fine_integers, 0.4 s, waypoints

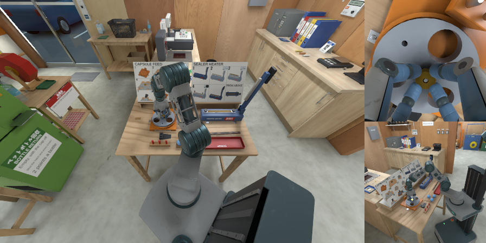R 493 -300 67, 0 0 -100, -92 -39 0, 24, tips 0 -21 157, 22 0 157, 0 22 157, -22 0 157. Base. Head -52 50. Camera -12 102 746, 40 -50 -77, -78 -62 0
49278,-30036,6692,-26188,17282,26,2442,0,-2113,15726,2209,0,15666,0,2229,15720,-2151,0,15703,0,0,0,-9020,8736

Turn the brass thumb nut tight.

49206,-30081,6756,-26059,17500,37,2256,0,-2172,15729,2270,0,15670,0,2386,15723,-2251,0,15745,3,-1,0,-8994,8731
